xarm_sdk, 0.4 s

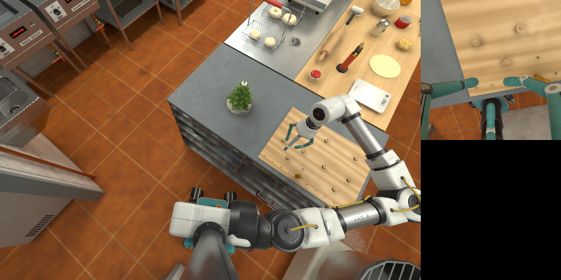R 403 -336 155, -8 6 -99, -94 -33 6, 48, tips 0 -30 200, 27 15 200, -26 15 200. Base. Camera 43 -3 1024, 36 5 -93, 14 -99 -1
arm.set_servo_cartesian([402.6, -335.8, 154.7, 176.5, 4.7, -71.0])
arm.set_gripper_position(232)
arm.move_thumb(0.0, -30.4, 199.6)
arm.move_index(26.6, 15.2, 200.0)
arm.move_middle(-25.8, 14.7, 200.0)
base.move(0.0, 0.0, 0.0)

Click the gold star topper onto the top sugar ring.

arm.set_servo_cartesian([314.9, -404.0, 121.2, 175.3, 6.6, -63.2])
arm.set_gripper_position(233)
arm.move_index(26.7, 15.2, 199.9)
arm.move_middle(-25.9, 14.9, 200.0)
